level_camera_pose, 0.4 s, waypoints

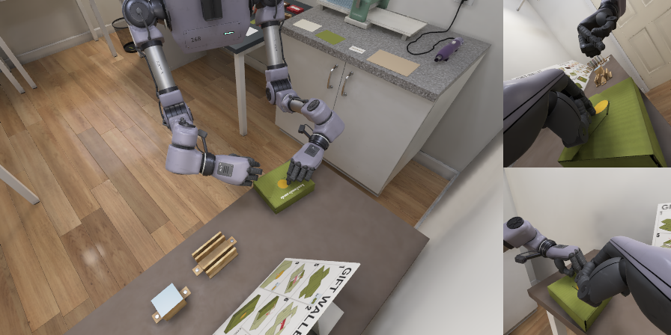R 0 639 516, 58 68 45, 79 -33 -51, 0, tips 31 51 86, 21 49 125, 5 44 81, -11 40 74, -27 38 70. L 113 715 512, -32 84 -43, 51 54 67, 0, tips 21 -44 80, 21 -48 124, 5 -44 75, -11 -40 66, -27 -37 60. Base. Camera 765, -1 78 63, 100 2 0
R500660379558568545579467449000t500500500i500500500m500500500r500500500l500500500 L528679378468584457551554567000t500500500i500500500m500500500r500500500l500500500 B500500500

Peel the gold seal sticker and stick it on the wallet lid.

R502662379555572542582464456000t492493495i500498499m500499493r500500492l500499490 L528678378468585457551553567000t501500501i499510496
